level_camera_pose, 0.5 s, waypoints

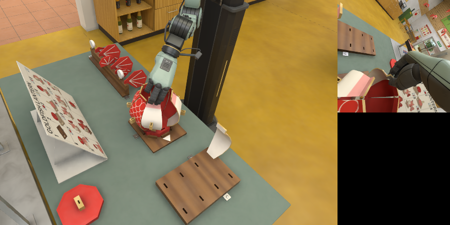R -15 597 624, -34 94 -1, -17 -7 -98, 0, tips 19 47 149, 31 66 150, 8 67 150, -13 51 68. Base. Camera 1584, 4 73 68, 100 -6 0
R496649406466594499483493402000t500500500i500500500m500500500r500500500 B500500500

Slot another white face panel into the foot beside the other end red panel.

R496653406466594499483493402000t503513496i498493498m499494497r500499501
